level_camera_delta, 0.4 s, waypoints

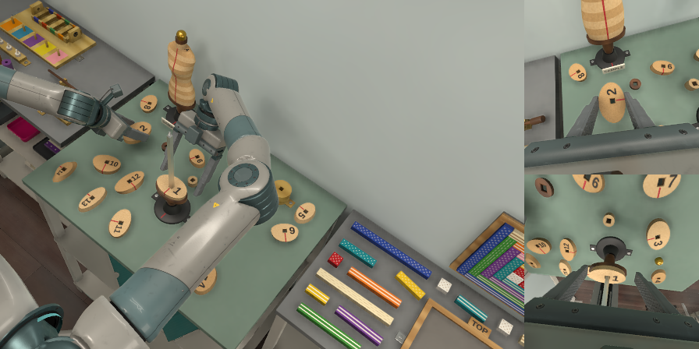R -72 1076 733, -32 86 -40, 79 0 -62, 105. L -219 1140 932, 42 80 43, 72 0 -70, 56. Base. Camera 1199, 10 81 58, 99 -13 0

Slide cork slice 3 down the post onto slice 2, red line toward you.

R552519497500543500500 L540383460500550500488 B500500500
